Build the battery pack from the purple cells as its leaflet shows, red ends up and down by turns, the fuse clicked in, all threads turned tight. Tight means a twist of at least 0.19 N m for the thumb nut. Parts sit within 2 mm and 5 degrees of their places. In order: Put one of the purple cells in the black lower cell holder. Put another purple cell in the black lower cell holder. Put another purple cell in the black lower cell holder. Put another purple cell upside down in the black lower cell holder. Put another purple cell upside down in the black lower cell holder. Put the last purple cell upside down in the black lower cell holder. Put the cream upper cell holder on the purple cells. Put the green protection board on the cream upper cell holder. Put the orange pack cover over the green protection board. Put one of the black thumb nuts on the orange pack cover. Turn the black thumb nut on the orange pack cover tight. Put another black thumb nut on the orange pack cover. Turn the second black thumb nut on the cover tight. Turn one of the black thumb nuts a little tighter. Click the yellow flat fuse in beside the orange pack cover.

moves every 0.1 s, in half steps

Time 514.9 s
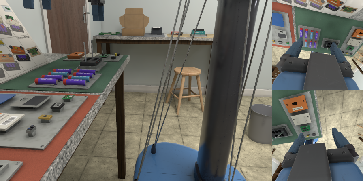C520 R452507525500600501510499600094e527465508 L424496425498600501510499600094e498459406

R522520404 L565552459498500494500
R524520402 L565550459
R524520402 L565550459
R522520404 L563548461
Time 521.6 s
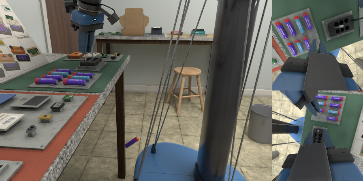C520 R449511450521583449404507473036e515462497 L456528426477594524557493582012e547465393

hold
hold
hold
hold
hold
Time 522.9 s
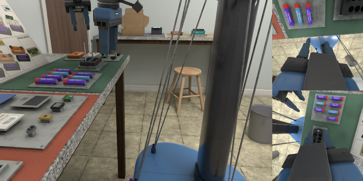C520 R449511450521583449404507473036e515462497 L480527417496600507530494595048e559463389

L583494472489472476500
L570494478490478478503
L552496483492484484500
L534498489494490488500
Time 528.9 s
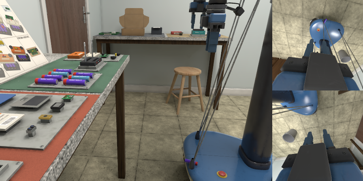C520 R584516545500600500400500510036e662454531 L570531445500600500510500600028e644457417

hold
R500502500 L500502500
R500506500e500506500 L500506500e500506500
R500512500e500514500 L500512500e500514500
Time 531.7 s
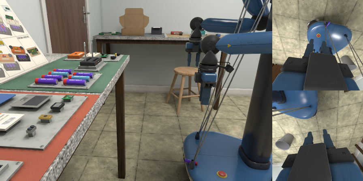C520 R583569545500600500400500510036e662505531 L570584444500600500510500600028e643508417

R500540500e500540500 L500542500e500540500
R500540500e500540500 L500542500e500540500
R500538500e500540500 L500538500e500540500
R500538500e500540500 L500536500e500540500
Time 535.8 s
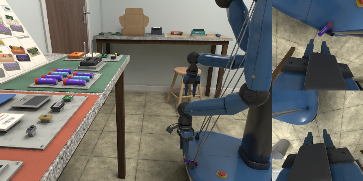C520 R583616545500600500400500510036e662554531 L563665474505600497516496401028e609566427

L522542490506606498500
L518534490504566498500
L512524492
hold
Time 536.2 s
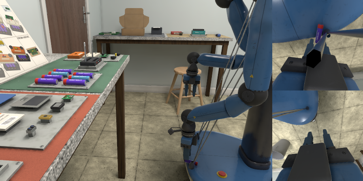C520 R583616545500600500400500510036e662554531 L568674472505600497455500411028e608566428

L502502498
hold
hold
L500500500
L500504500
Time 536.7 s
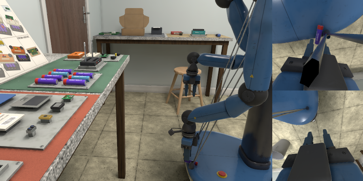C520 R583616545500600500400500510036e662554531 L568675472505600497456500410028e608566428

L500510500502498500500
L500512500
L502510498500500500500
L500510500
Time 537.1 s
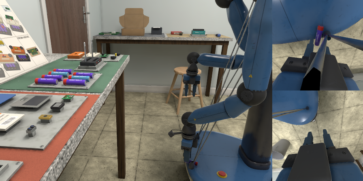C520 R583616545500600500400500510036e662554531 L568677471505600498456500410028e608566429

L500510500
L500510500
L500510500
L500510500
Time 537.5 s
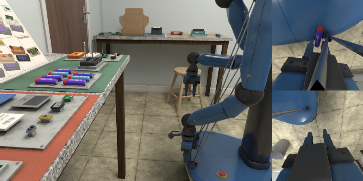C520 R583616545500600500400500510036e662554531 L568680471505600498456500410028e606567430

L500506500
L500502500
hold
L500500500500500500485
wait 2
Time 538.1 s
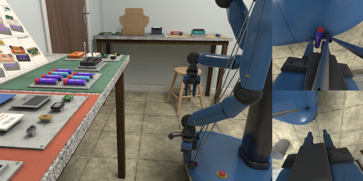C520 R583616545500600500400500510036e662554531 L568680471505600498456500410027e605567431

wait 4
L500498500500500500495
hold
L500500500
hold
L500498500
R494500496 L500492500
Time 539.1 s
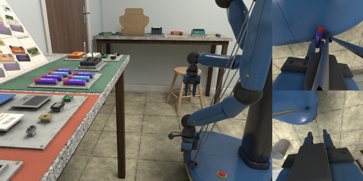C520 R583616545500600500400500510036e662554531 L568680471505600498456500410017e606567431

R486498490498498500500 L496484502
R482498490 L488474506
R482498490498498500500 L478464510
R476498485498498500500 L466458517
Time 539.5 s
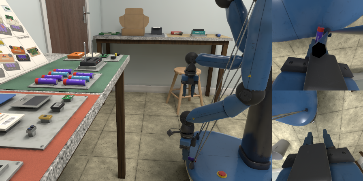C520 R580616543500600499400500508036e659556534 L565675473505600498456501410017e607566429

R468498481498496500500 L453456523500494500500
R460498477496496500500 L448454519502464502500
R459498475496496500500 L450450509506434506500
R457496473496494500500 L454446499512420506500
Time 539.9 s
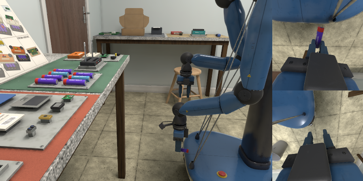C520 R572615538500600497400500505036e652559538 L555664476503600502481502402017e606567430

R457496471496494500500 L460444491516418506500
R457496473496496500500 L460444485520418506500
R457498473494496500500 L462442481524418503500
R457498473494494502500 L462442479526420499500
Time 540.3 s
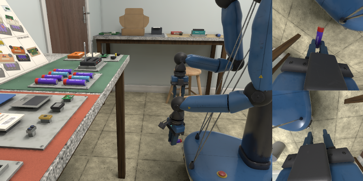C520 R562615532501600493400501501036e641563540 L546651473494598517543517411017e614566426

R457496475496494500500 L464442479528420497500
R457496475496496500500 L464442479530420495500
R457498473496496500500 L462440479532422491500
R457498473496494500500 L462440479534424487500
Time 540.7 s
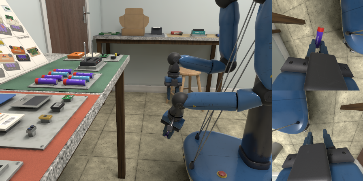C520 R552614526501600491400501498036e631565540 L538638469484593532586530458017e621565426

R459496473496494502500 L462440479536426485500
R460496477496496502500 L464442481538428481500
R466498479496498500500 L466444481539428477500
R474498483496498500500 L472454483537430473500
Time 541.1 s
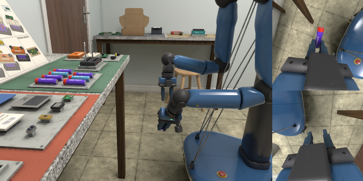C520 R544614521501599488400500494036e621566540 L530625464474585546596519519017e624565430

R480498488 L478464488533436471500
R484498490498498500500 L482472492522462482500
R484498492 L488478494512488498500
R490498496500498500500 L492488496
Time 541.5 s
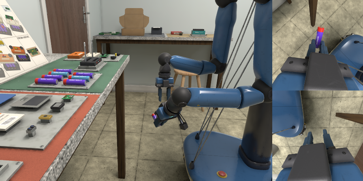C520 R540614518501599486400500493036e617567539 L526619462470579553587500549017e623565432

hold
L500500500500500500500
hold
hold
R500496500 L500496500
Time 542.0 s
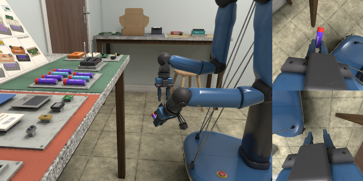C520 R539613518501599486400500492036e617567539 L525618462470579553587500549017e623565432

R500490500e502492500 L500490500e500492500
R500484500e502482500 L500482500e500482500
R500478500e502476500 L500478500e500476500
R500472500e502472500 L500472500e500472500
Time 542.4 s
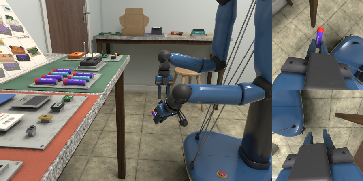C520 R539610518501599486400500492036e617563539 L525615462470579553587500549017e623561432

R500466500e502466500 L500466500e500466500
R500460500e500460500 L500460500e500460500
R500454500e500458500 L502454500e500458500
R500448500e500458500 L502448500e502458500
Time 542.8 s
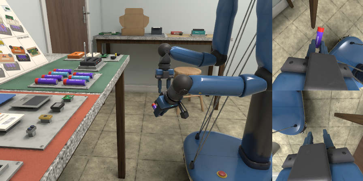C520 R539600518501599486400500492036e617555539 L526604462470579553587500549017e623553432

R500450500e500460500 L500450500e500460500
R500458500e500460500 L500456500e500460500
R500460500e500460500 L500458500e500460500
R500458500e502460500 L500458500e500460500
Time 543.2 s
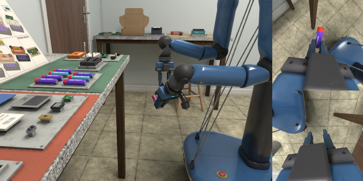C520 R539590518501599486400500492036e616546539 L525594462470579553587500549017e623544432

R500458500e502460500 L500460500e500460500
R502462500e502460500 L500462500e500460500
R500462500e502460500 L500460500e500460500
R500462500e500460500 L500460500e500460500
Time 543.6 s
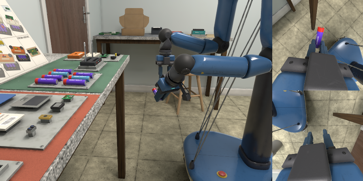C520 R539581518501599486400500492036e616537539 L525586462470579553587500549017e623535432

R500458500e500460500 L500458500e500460500
R500460500e502460500 L500460500e500460500
R500460500e502460500 L500462500e500460500
R500458500e500460500 L500458500e500460500
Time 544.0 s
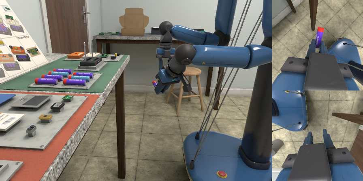C520 R539572518501599486400500492036e616528539 L525577462470579553587500549017e623526432

R500458500e500460500 L500458500e500460500
R500460500e502460500 L500460500e500460500
R500462500e502460500 L500462500e500460500
R500462500e502460500 L500460500e500460500
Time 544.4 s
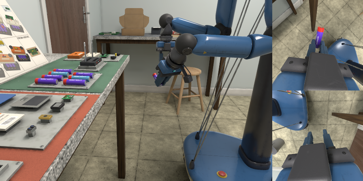C520 R539563518501599486400500492036e616519539 L525568462470579553587500549017e623517432

R500458500e500460500 L500456500e500460500
R500458500e500460500 L500458500e500460500
R500460500e502460500 L500460500e500460500
R500462500e502460500 L500462500e500460500
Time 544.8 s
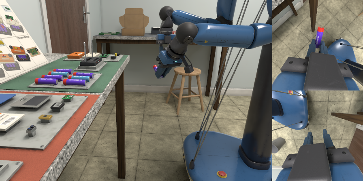C520 R539554518501599486400500492036e616510539 L525559462470579553587500549017e623508432

R500458500e502460500 L500458500e500460500
R500458500e502460500 L500458500e500460500
R500462500e502460500 L502462500e500460500
R502460500e502460500 L502460500e500460500
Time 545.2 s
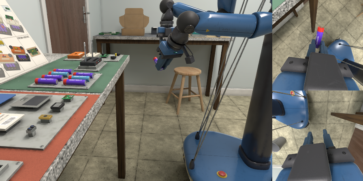C520 R539545518501599486400500492036e616501539 L526550462470579553587500549017e623499432

R502458500e502460500 L500458500e500460500
R500458500e500460500 L500458500e500460500
R500460500e500460500 L500458500e500460500
R500460500e500460500 L500460500e500460500
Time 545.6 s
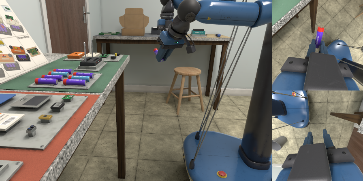C520 R539537518501599486400500492036e616492539 L525542462470579553587500549017e623490432

R500460500e500460500 L500462500e500460500
R500460500e500460500 L500460500e500460500
R500460500e500460500 L500458500e500460500
R500462500e500460500 L500460500e500460500
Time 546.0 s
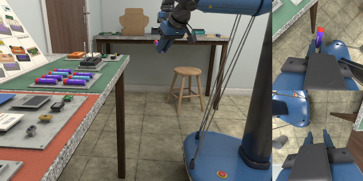C520 R539527518501599486400500492036e616483539 L525532462470579553587500549017e623481432

R500460500e500460500 L500460500e500460500
R500458500e500460500 L500458500e500460500
R500460500e500460500 L500460500e500460500
R500464500e502460500 L500464500e500460500
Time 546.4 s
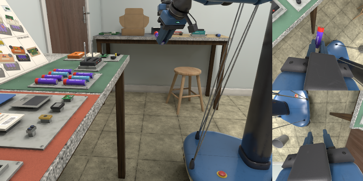C520 R539519518501599486400500492036e616474539 L525523462470579553587500549017e623473432

R500468500e502460500 L500468500e500460500
R500476500e502466500 L500476500e500466500
R500482500e502478500 L500482500e500478500
R500488500e502488500 L500488500e500488500
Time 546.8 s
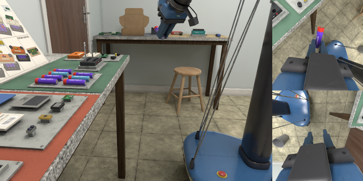C520 R539514518501599486400500492036e617467539 L525519462470579553587500549017e623465432

hold
hold
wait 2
B501501500
L502498500 B505503500
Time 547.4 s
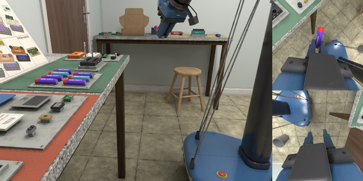C520 R539514518501599486400500492036e617467539 L525518462470579553587500549017e623465432

B510506500
R498500498 B515510500
B520514500
B526517500
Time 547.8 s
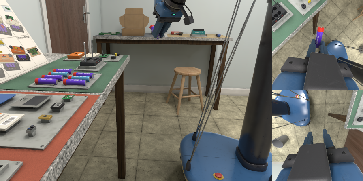C520 R533513515501599486400500492036e610467535 L519518459469579553587501549017e616465428

B530519500
B533521500
B535523500
B537525500
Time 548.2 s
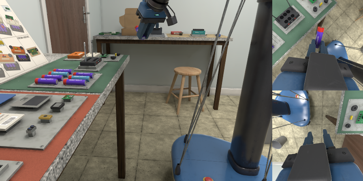C520 R517514507501599486400500492036e595467528 L503518451470579553587501549017e601465421

B538526500
B540526500
B540526500
B540526501
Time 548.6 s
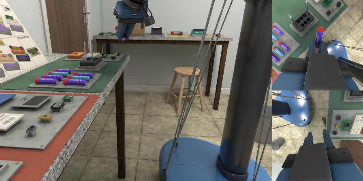C520 R499513497501599486400500492036e576467518 L485518441470579553587500549017e582465411

B538525501
B536524500
B533522500
B530519500
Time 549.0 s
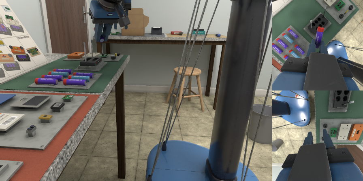C520 R481514488502599486400501492036e559467509 L467518432470579553587500549017e565465402

B526517500
B521515500
B517511500
B512507500
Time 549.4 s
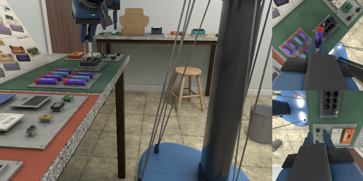C520 R471514482502599486400501492036e548467504 L457518426470579553587500549017e555465397

B506504500
hold
hold
hold
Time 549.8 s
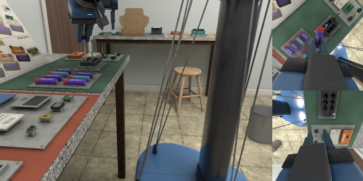C520 R469514482501599486400500492036e547467503 L455518426470579553587500549017e553465396

hold
hold
hold
hold
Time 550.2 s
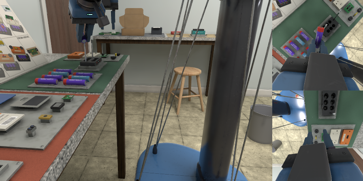C520 R469514482501599486400500492036e547467503 L456518426470579553587500549017e553465396

hold
hold
R494498488494496498500 L498498502
R487496474486492496500 L492500506
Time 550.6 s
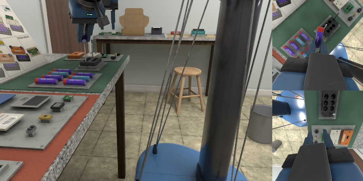C520 R469513481502599485400501491036e546467503 L455518426469579553587501549017e553465396

R475494457476488493500 L488500506
R465492443468486491500 L490498506
R461490433464482489500 L494498504
R462488427462480487500
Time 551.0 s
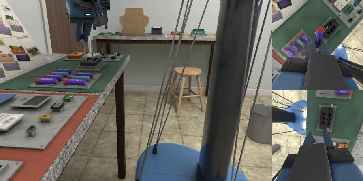C520 R463512471509594467402503481036e534466501 L454518427470579553587500549017e551465396

R462486427460480487500 L502500500502500500500
R462486429458480487500
R460484429458480489500
R460484429460480489500
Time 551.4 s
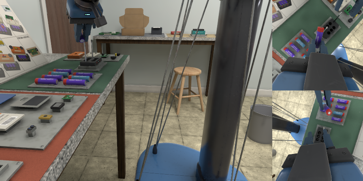C520 R453509453527576441407504463036e516461499 L454518427470579554587500549017e551465396

R466490427462480489500
R476496429466484491500
R493508442478490494500
R509520454
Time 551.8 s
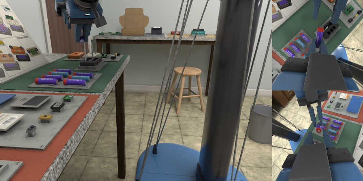C520 R447508440539559429412501452036e500454494 L453518427470579554587500549017e551465396

R517522464498500500500
R517518474
R510512488 L500498500
hold
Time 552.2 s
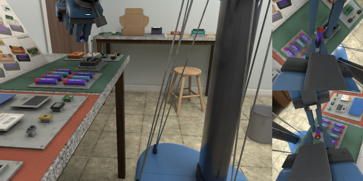C520 R451512433540557429413500451036e501454492 L454518427470579554587500549017e551465396

hold
hold
R500498500500500500477
hold
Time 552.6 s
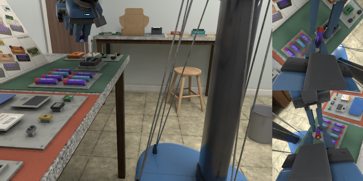C520 R450513433540557429413500451036e501454492 L453518427470579554587500549017e551465396

hold
R500500500
hold
hold
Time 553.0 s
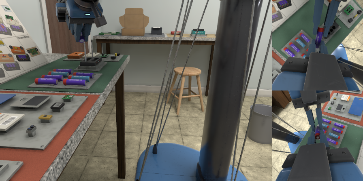C520 R450513433540557429413500451017e501454492 L454518427470579554587500549017e551465396

hold
hold
R502500500500498500495 L500500500500500500511
hold
hold
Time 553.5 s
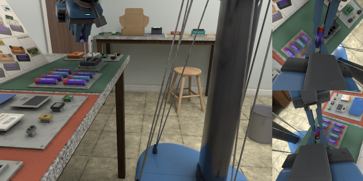C520 R451513433540557429413500451017e501454492 L453518427470579554587500549025e551465396

R500498500500500500500
L502498498
R496492510502502500500 L508490490
R494486522506504502500 L510486480498498498500
